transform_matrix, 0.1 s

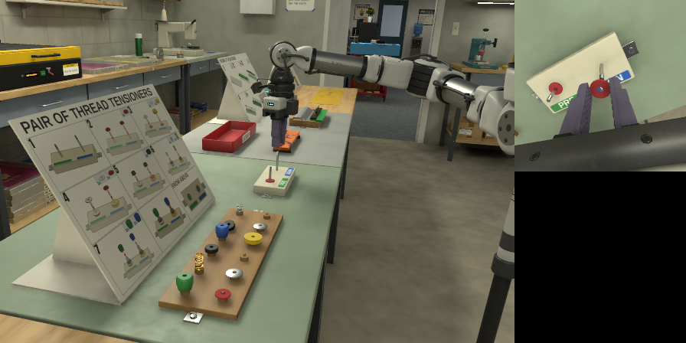R 641 -412 105, 0 0 -100, -54 -84 0, 22. Camera 781 711 399, -7 -94 -32, -100 7 3
matrix: 0.843 -0.537 0.005 0.641 -0.537 -0.843 0.001 -0.412 0.004 -0.003 -1.000 0.105; gripper: 0.022

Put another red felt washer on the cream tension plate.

matrix: 0.844 -0.537 0.005 0.642 -0.537 -0.844 -0.005 -0.414 0.007 0.001 -1.000 0.094; gripper: 0.015
